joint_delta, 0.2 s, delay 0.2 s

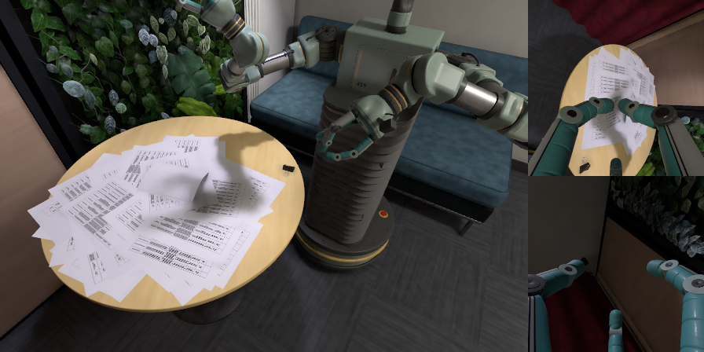R joints 70 40 -39 110 91 95 7, 521 -409 630, 28 -60 75, 27 -70 -66, 86, tips 0 -51 146, 44 25 146, -44 25 147. L joints 98 34 -74 104 -127 75 17, 610 39 352, 61 -50 -61, 51 -34 79, 63, tips 0 12 147, 10 -6 147, -83 -48 140. Torso joints 269. Camera 1109 197 761, -60 -39 -70, -55 84 1

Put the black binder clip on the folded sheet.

R511617410512576211369501t500500500i501500500m500500500 L500500500500500500500500t500500501i500499500m500500500
